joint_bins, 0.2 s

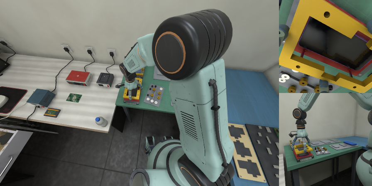R joints -33 30 105 -9 38 48, 398 263 891, 2 -1 -100, 99 -15 2, 125, tips 0 -65 150, 66 33 148, -65 33 148. Torso joints 271. Base. Camera 39 210 1503, 49 0 -87, -1 -100 0

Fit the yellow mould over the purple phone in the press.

128 129 128 128 127 128 198 128 128 128 128 128 128 128 128 128 128 128 128 128
